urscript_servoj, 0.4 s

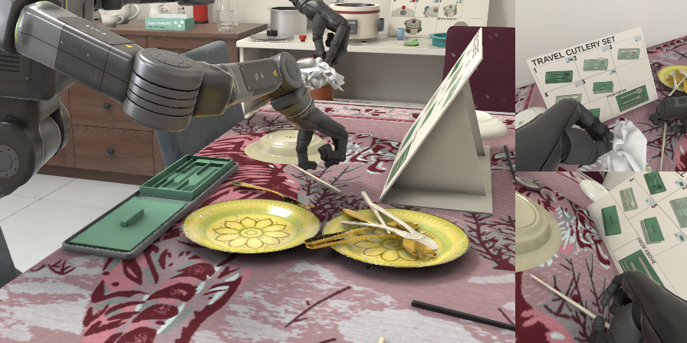R joints 76 30 -85 93 47 -57 44, 559 -50 776, 0 0 -100, 89 45 0, 7, tips 18 31 106, 18 63 108, 6 44 74, -10 40 66, -21 39 60. L joints 92 50 -81 91 93 -53 31, 579 154 954, -13 -41 -90, -95 30 0, 0, tips 18 -42 125, 26 -52 126, 8 -48 126, -10 -43 56, -22 -42 51. Torso joints 227. Base. Camera 479 -1302 1197, -3 95 -32, 100 3 -1
servoj([1.3220, 0.5232, -1.4887, 1.6182, 0.8224, -0.9876, 0.7730]) # right
rq_move(236) # right
set_thumb([0.018, 0.031, 0.106]) # right
set_index([0.018, 0.063, 0.108]) # right
set_middle([0.006, 0.044, 0.074]) # right
set_ring([-0.010, 0.040, 0.066]) # right
set_little([-0.021, 0.039, 0.060]) # right
servoj([1.6127, 0.8654, -1.4113, 1.5879, 1.6233, -0.9239, 0.5346]) # left
rq_move(255) # left
set_thumb([0.018, -0.042, 0.125]) # left
set_index([0.026, -0.052, 0.126]) # left
set_middle([0.008, -0.048, 0.126]) # left
set_ring([-0.010, -0.043, 0.056]) # left
set_little([-0.022, -0.042, 0.051]) # left
set_torso([0.227])
set_base([0.000, 0.000, 0.0000])

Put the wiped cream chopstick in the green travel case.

servoj([1.3127, 0.5201, -1.4907, 1.6111, 0.8133, -0.9799, 0.7741]) # right
set_thumb([0.017, -0.061, 0.118]) # left
set_index([0.021, -0.040, 0.122]) # left
set_middle([0.005, -0.039, 0.121]) # left
set_little([-0.022, -0.042, 0.052]) # left
set_base([0.000, 0.000, 0.0001])
